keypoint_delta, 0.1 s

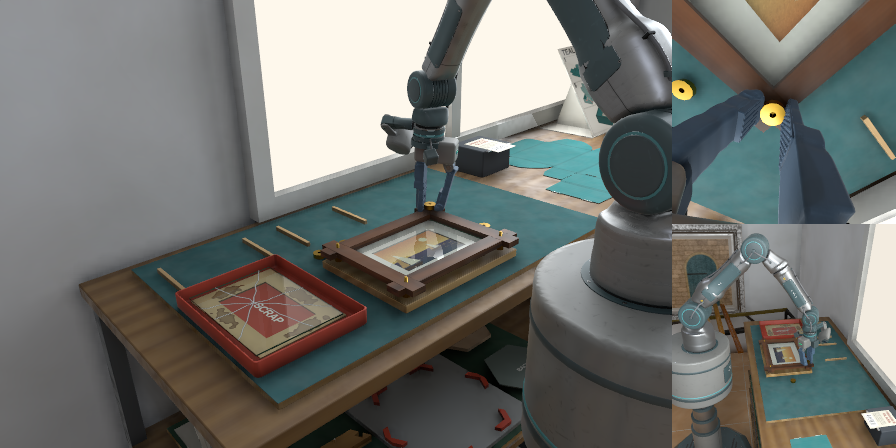R 162 486 1180, -5 100 2, -94 -5 35, 23. Base. Camera 557, -2 40 91, 100 6 0

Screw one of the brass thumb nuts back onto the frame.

R500500502487500497523501519 B500500500
